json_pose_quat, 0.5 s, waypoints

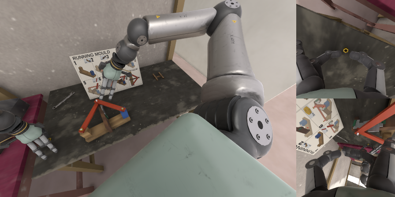R 563 -115 233, 51 43 -74, -84 43 -33, 20, tips 0 -20 129, 23 98 133, 0 18 131, -23 102 129. L 588 280 17, 1 0 -100, 100 4 1, 18, tips 0 19 129, 23 -102 129, 0 -17 131, -23 -102 129. Base. Camera 114 -48 587, 48 -39 -79, -63 -78 0
{"right": {"position": [0.563, -0.115, 0.233], "rotation": [0.356, -0.533, 0.767, 0.035], "gripper": 0.020, "thumb": [0.000, -0.020, 0.129], "index": [0.023, 0.098, 0.133], "middle": [0.000, 0.018, 0.131], "ring": [-0.023, 0.102, 0.129]}, "left": {"position": [0.588, 0.280, 0.017], "rotation": [0.001, 0.693, 0.720, 0.004], "gripper": 0.018, "thumb": [0.000, 0.019, 0.129], "index": [0.023, -0.102, 0.129], "middle": [0.000, -0.017, 0.131], "ring": [-0.023, -0.102, 0.129]}, "base": [0.000, 0.000, 0.000]}

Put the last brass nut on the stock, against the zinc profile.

{"right": {"gripper": 0.021, "index": [0.023, 0.102, 0.129], "middle": [0.000, 0.019, 0.131]}, "left": {"position": [0.587, 0.279, 0.001], "rotation": [0.000, 0.718, 0.696, 0.003], "middle": [0.000, -0.018, 0.131]}}
